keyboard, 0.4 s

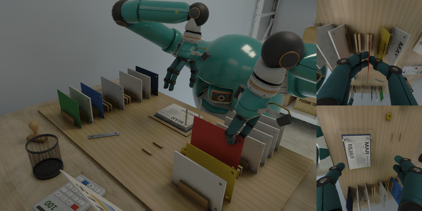R 87 348 797, -18 97 -17, -67 -25 -70, 116, tips 0 -67 145, 12 66 147, -12 66 147. L 188 352 489, -18 97 18, -71 0 -70, 0, tips 0 6 145, 12 -7 146, -12 -7 146. Base. Camera 512, 1 48 88, 100 -2 0

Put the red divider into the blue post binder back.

R> d2 r31 s28 k11 q2 j13 x1 L> a22 r42 w22 i1
